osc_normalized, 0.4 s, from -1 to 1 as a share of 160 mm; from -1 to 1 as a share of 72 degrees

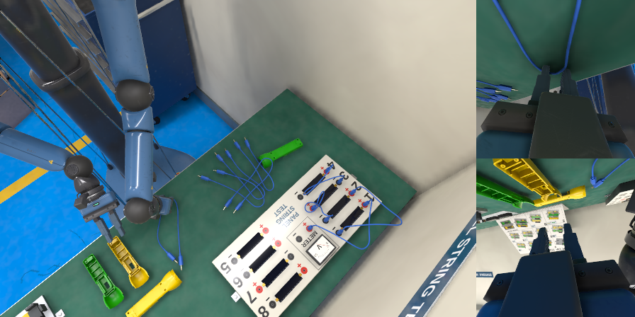R 400 -187 122, 84 -20 -50, 23 97 0, 27. L 373 -9 18, -25 35 -90, -81 -59 0, 21. Base. Camera 783 -38 1011, -32 29 -90, 68 73 -1

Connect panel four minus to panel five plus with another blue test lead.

[0.001, -0.001, -0.003, 0.000, 0.000, 0.000, 0.27, 0.015, -0.021, 0.053, 0.000, 0.000, 0.000, 0.27, 0.000, 0.000, 0.000]
